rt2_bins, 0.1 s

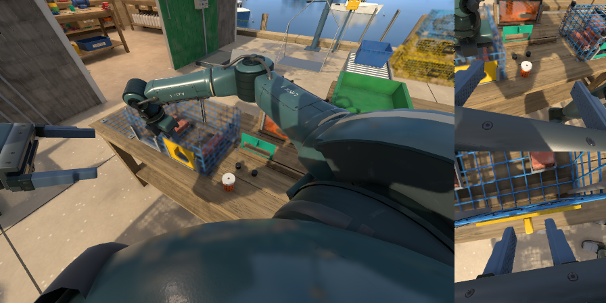R 564 -154 229, 11 -25 -96, -92 -38 -1, 37. L 424 40 406, -11 -89 -44, -99 13 -2, 110. Base. Head -38 48. Camera 91 -48 635, 53 -41 -74, -62 -79 0

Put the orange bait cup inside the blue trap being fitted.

0 118 121 136 127 128 142 87 128 128 128 128 128 128 0 128 128 128 128 128
